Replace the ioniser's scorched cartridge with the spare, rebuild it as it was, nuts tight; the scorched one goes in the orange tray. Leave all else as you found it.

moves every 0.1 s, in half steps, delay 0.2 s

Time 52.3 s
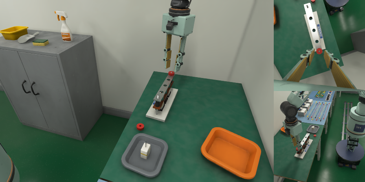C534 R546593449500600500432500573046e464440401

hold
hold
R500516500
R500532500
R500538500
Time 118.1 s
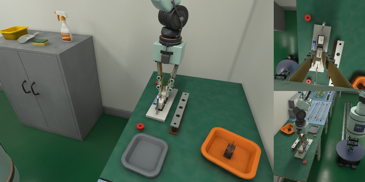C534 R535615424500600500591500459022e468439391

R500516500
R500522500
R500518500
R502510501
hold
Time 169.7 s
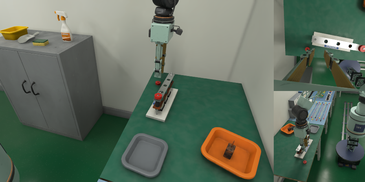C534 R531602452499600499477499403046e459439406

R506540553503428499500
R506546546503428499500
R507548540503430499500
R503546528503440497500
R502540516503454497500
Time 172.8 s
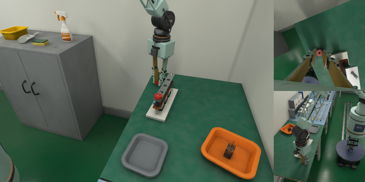C534 R533625469500600500574500433028e465456419

R503460497499432502500
R504458495499430502500
R505458493499430502500
R506458492500430500500
R507460488500430500500
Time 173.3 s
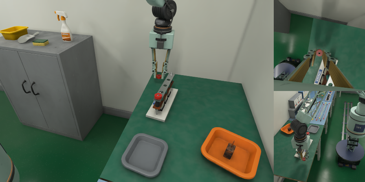C534 R534613468500600500599500488028e462449415

R510462487500432500500
R511462485500432500500
R512462483497430501500
R515464480498430499500
R518468477500430500500
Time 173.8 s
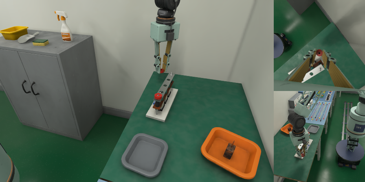C534 R536602464500600501586500552028e460443411

R517470475500432500500
R518474473500430500500
R521478472498430499500
R522482468498430499500
R523488466499432502500
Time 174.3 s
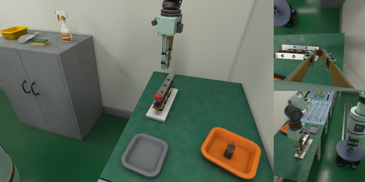C534 R541594458500600500534499594028e461439405

R523496466500434500500
R517508475500444500500
R511514485498460499500
R504512495498478499500
hold
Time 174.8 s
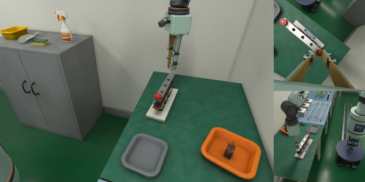C534 R546593450499600501476499597028e464440401

R500498500
hold
R500502500
R500508500
R500514500
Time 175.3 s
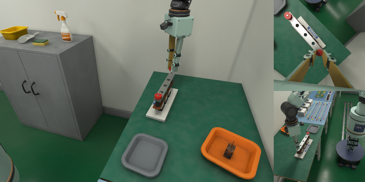C534 R547594449500600500471500596028e464441401

R500518500
R500518500
R501518498
R501516498
R500510500
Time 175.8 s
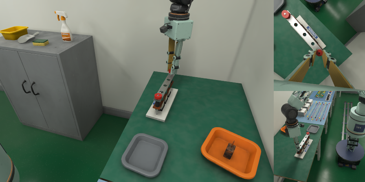C534 R547598449499600500471500596028e465443402

hold
hold
R501504498500534500500
R501504498500568500500
R501504498500580500500
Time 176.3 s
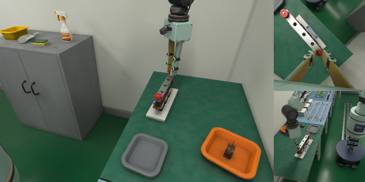C534 R547599449500600500480500598028e466443402

R501504498500582500500
R501504498500582500500
R501504498500582500500
R501504498500582500500
R501504498500582500500
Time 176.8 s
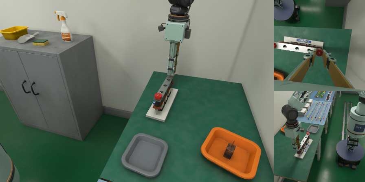C534 R547599449500600500554500584028e466443402

R501504498500582500500
R501504498500582500500
R501504498500582500500
R501504498500582500500
R501504498498582499500
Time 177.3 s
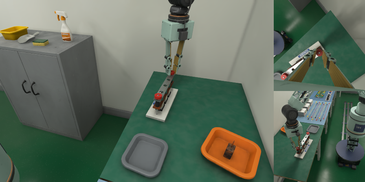C534 R547599449500600500597500523028e466443402

R501502498498582499500
R501502498500582500500
R501502498500582500500
R501504498500582500500
R501504498500580500500
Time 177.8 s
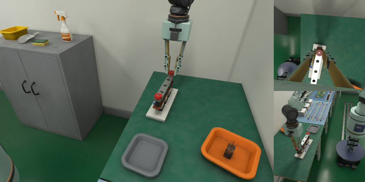C534 R546599449500600500586500448028e465443402

R501504498500580500500
R501504498500582500500
R501504498500582500500
R501504498500582500500
R501504498500582500500
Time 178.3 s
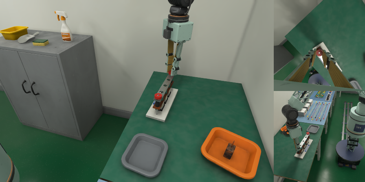C534 R546599449500600500526500403028e465443402

R501504498500582500500
R501504498500582500500
R501504498500582500500
R501504498500582500500
R501504498500582500500
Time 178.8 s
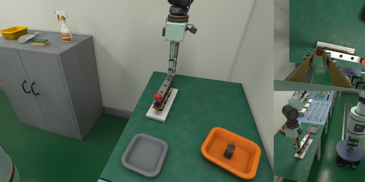C534 R546599449500600500451500413028e465443402

R501504498500582500500
R501504498500582500500
R501504498500582500500
R501504498500582500500
R501502498500582500500
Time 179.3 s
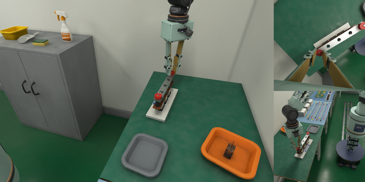C534 R546599449500600500404500472028e465443402

R501502498500580500500
R501502498500580500500
R501502498500582500500
R501502498500582500500
R501502498500572500510
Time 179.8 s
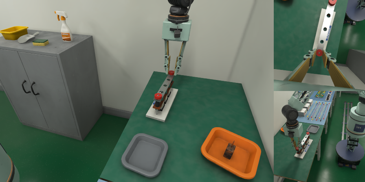C534 R546599449500600500411500546028e465443402

R501502498500542500500
hold
hold
hold
hold
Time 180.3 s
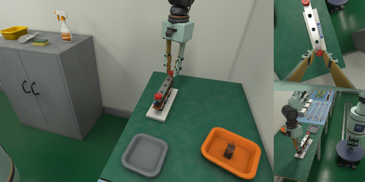C534 R547600449500600500432500573039e466443402

hold
R500500500500466500500
R500500500500432500500
R500500500500420500500
R500500500500420500500
R500500500500420500500
R500500500500420500500
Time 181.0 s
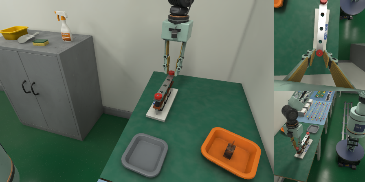C534 R547600449500600500405500533039e466443402

R500500500500420500500
R500500500500420500500
R500500500500422500500
R500500500500422500500
R500500500500420500500
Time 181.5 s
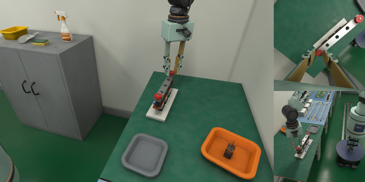C534 R547600449500600500409500458039e465443402

R500500500500420500500
R500500500500420500500
R500500500500420500500
R500500500500420500500
R500500500500420500500
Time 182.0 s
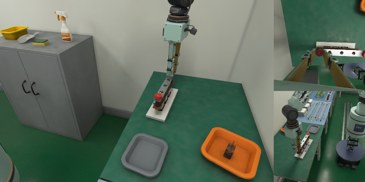C534 R547600449500600500464500407039e465443402

R500500500500422500500
R500500500500422500500
R500500500500420500500
R500500500500420500500
R500500500500420500500
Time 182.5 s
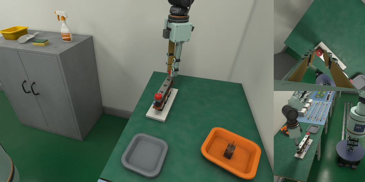C534 R547600449500600500538500408039e466443402

R500500500498420499500
R500500500498420499500
R499500502500422500500
R500500500500422500500
R500500500500420500500
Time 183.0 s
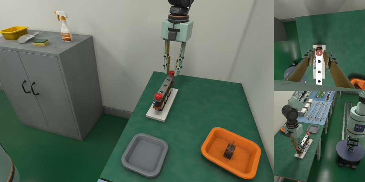C534 R547600449500600500592500460039e466443402

R500500500500420500500
R500500500500420500500
R500500500500420500500
R500500500500422500500
R500500500500422500500
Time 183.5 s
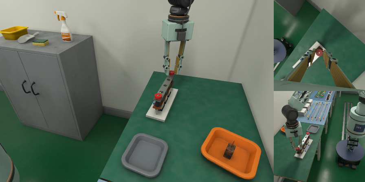C534 R547600449500600500594500535039e466443402

R500500500500420500500
R500500500500420500500
R500500500500420500500
R500500500500424500500
R500500500500450500500
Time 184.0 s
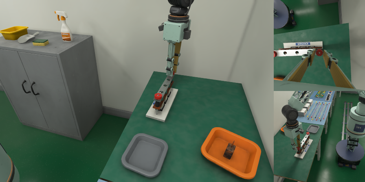C534 R547600449500600500544500590039e466443402

hold
hold
R500500500500502500461
hold
hold
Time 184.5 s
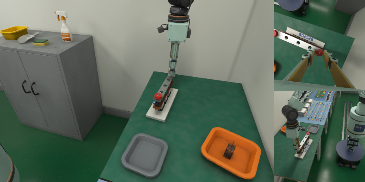C534 R547600449500600500515500599039e466443402

hold
R500500500500504500500
R500500500500530500500
R500500500500562500500
R500500500500578500500
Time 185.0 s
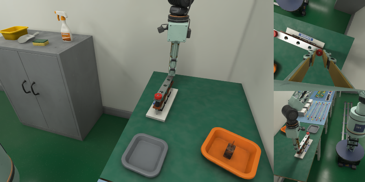C534 R547600449500600500520500598029e465443402

R500500500500580500500
R500500500500578500500
R500500500500580500500
R500500500500580500500
R500500500501580498500
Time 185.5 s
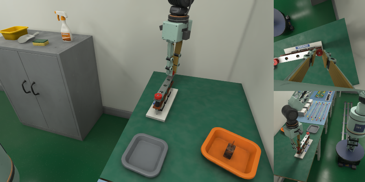C534 R547600449500600500580500560029e466443402

R500500500500580500500
R500500500500580500500
R500500500501580498500
R500500500501580498500
R500500500500578500500
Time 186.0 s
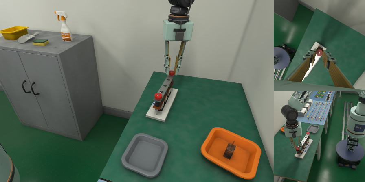C534 R546600449500600500599500487029e466443402

R502500501500578500500
R502500501500580500500
R502500501500580500500
R502500501500580500500
R502500501500580500500
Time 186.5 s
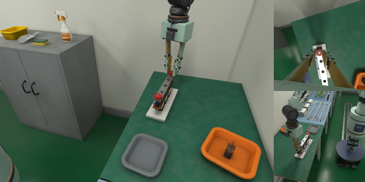C534 R546600449500600500563500422029e466443402

R502500501500580500500
R502500501500580500500
R502500501500580500500
R503500499500580500500
R503500499500580500500
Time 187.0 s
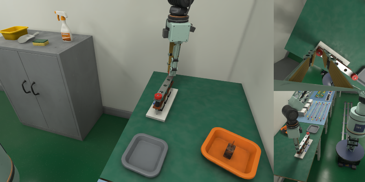C534 R546600449500600500491500400029e465443402

R503500499500580500500
R503500499500578500500
R501500498500580500500
R501500498500580500500
R501500498500580500500
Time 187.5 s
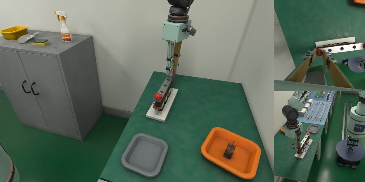C534 R546600449500600500425500434029e465443402

R501500498500580500500
R501500498500580500500
R501500498499580502500
R501500498500580500500
R501500498500580500500
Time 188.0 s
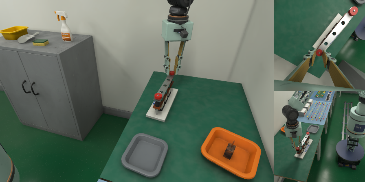C534 R546600450500600500400500505029e465443402

R501500498500580500500
R501500498500578500510
R501500498500552500500
hold
hold
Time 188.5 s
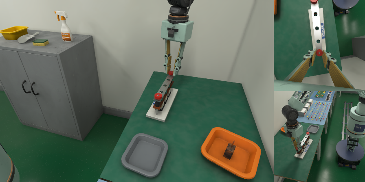C534 R547600449500600500429500571030e466443402

hold
hold
hold
R500500500500466500500
R500500500500432500500
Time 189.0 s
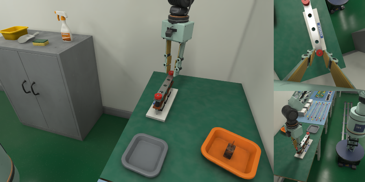C534 R547600449500600500431500573040e466443402

R498500499500420500500
R500500500500420500500
R500500500500420500500
R500500500500420500500
R500500500500420500500
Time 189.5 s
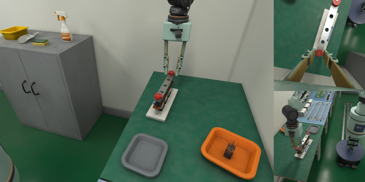C534 R547600449500600500401500510040e465443402

R500500500500420500500
R500500500500422500500
R500500500500422500500
R500500500499420502500
R500500500499420502500
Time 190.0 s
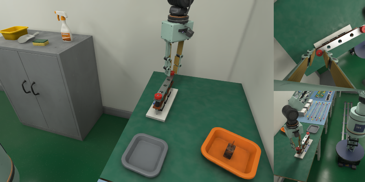C534 R547600449500600500421501439040e465443402

R500500500500420500500
R500500500500420500500
R500500500500420500500
R500500500500420500500
R500500500500420500500
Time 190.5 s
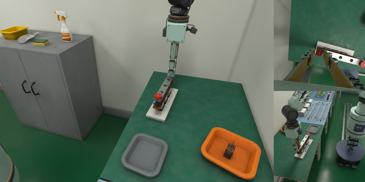C534 R547600449500600500486500401040e466443402

R500500500500422500500
R500502500500422500500
R500500500500420500500
R500500500500420500500
R500500500500420500500
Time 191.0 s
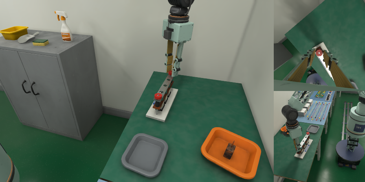C534 R547600449500600500558500419040e466443402

R500500500500420500500
R500500500500420500500
R500500500500420500500
R500500500500422500500
R500500500500422500500
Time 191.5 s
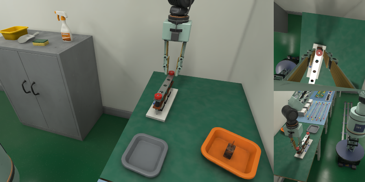C534 R547600449500600500598500482040e466443402

R500500500500420500500
R500500500500420500500
R500500500500420500500
R500500500500420500500
R500500500500420500500
